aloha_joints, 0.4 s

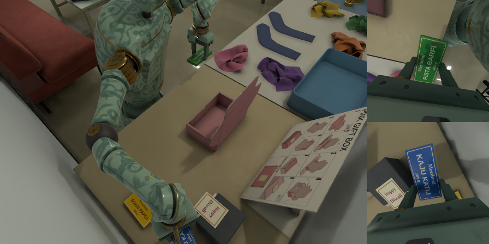R joints 120 76 -91 57 -134 112 -11, 513 -684 911, 13 -12 -98, -71 -71 0, 57. L joints 132 25 -89 127 -97 102 -43, 364 55 946, 0 -1 -100, -92 38 -1, 57. Torso joints 165. Base. Camera 573 -756 1597, -20 53 -82, 95 31 -3
[2.311, 0.429, -1.557, 2.221, -1.700, 1.787, -0.744, 0.52, 2.102, 1.328, -1.595, 1.000, -2.344, 1.958, -0.195, 0.52, 0.165, 0.000, 0.000, 0.000]

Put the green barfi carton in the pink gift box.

[2.310, 0.430, -1.557, 2.222, -1.701, 1.787, -0.743, 0.50, 2.106, 1.348, -1.597, 1.045, -2.342, 1.953, -0.185, 0.50, 0.165, 0.000, 0.000, 0.000]
